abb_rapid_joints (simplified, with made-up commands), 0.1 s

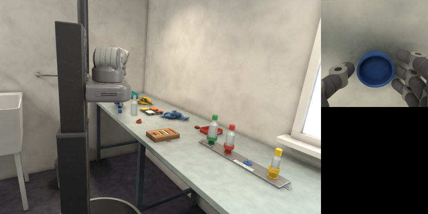R joints -74 83 19 34 -41 75 -34, 189 756 45, -1 3 -100, -16 99 3, 70, tips 0 -48 176, 30 45 178, 0 45 178, -30 45 178. Torso joints 859. Base. Camera 22 -997 482, 29 92 -25, 96 -28 7
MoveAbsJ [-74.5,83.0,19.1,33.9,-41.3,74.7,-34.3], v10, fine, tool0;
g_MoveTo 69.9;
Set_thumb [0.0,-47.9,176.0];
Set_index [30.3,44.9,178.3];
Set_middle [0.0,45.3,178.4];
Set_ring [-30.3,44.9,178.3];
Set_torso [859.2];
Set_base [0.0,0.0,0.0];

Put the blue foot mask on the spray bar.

MoveAbsJ [-74.5,83.2,19.1,33.9,-41.2,74.2,-34.0], v30, fine, tool0;
g_MoveTo 63.7;
Set_thumb [0.0,-40.9,175.1];
Set_index [30.3,41.9,177.2];
Set_middle [0.0,42.3,177.4];
Set_ring [-30.3,41.9,177.2];
